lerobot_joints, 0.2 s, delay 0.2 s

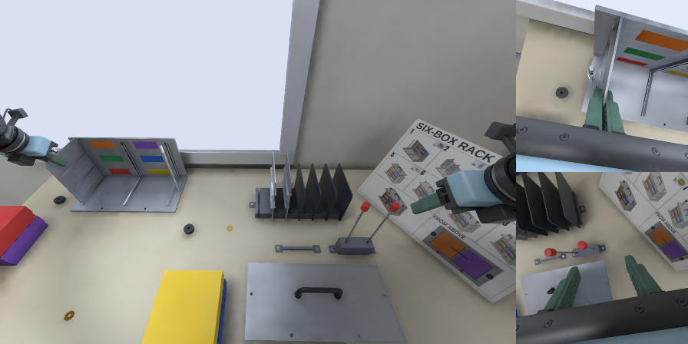R joints 70 77 -36 137 79 -95 53, 389 -344 269, 36 0 -93, 0 -100 0, 66. L joints 98 55 -78 43 89 -64 -15, 631 610 173, 42 0 -91, -1 -100 -1, 3. Torso joints 468. Base. Head 0 44. Camera 155 0 591, 72 0 -69, 0 -100 0
{"right_j1.pos": 70.2, "right_j2.pos": 77.2, "right_j3.pos": -36.3, "right_j4.pos": 136.6, "right_j5.pos": 78.6, "right_j6.pos": -94.5, "right_j7.pos": 53.3, "right_grip.pos": 60, "left_j1.pos": 97.9, "left_j2.pos": 55.4, "left_j3.pos": -77.8, "left_j4.pos": 42.6, "left_j5.pos": 89.5, "left_j6.pos": -63.6, "left_j7.pos": -15.4, "left_grip.pos": 2, "t1.pos": 468.4, "forward.pos": 0.0, "left.pos": 0.0, "turn_left.pos": 0.0, "pan.pos": -0.1, "tilt.pos": 44.0}

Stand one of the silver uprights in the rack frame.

{"right_j1.pos": 70.2, "right_j2.pos": 77.2, "right_j3.pos": -36.3, "right_j4.pos": 136.5, "right_j5.pos": 78.6, "right_j6.pos": -94.4, "right_j7.pos": 53.2, "right_grip.pos": 60, "left_j1.pos": 97.6, "left_j2.pos": 54.7, "left_j3.pos": -77.5, "left_j4.pos": 41.6, "left_j5.pos": 89.8, "left_j6.pos": -63.4, "left_j7.pos": -16.5, "left_grip.pos": 0, "t1.pos": 468.5, "forward.pos": -0.2, "left.pos": -0.1, "turn_left.pos": 0.0, "pan.pos": -0.2, "tilt.pos": 44.0}
